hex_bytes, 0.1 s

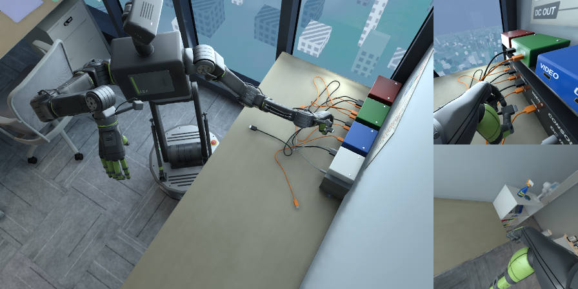R -372 1001 455, 0 100 0, 9 0 -100, 96, tips 15 -12 123, 21 106 124, 4 106 125, -13 107 122, -28 104 102. L 405 1459 781, 42 88 -25, -53 1 -84, 7, tips 17 -31 108, 18 -61 109, 7 -45 63, -10 -43 56, -22 -42 51. Base. Camera 1526, -7 89 44, 100 8 0

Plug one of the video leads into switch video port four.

8008008008008008000008008008008008008008008008008008008008008008008288018227F78177EAFFF800800800800800800800800800800800800800800800800800800
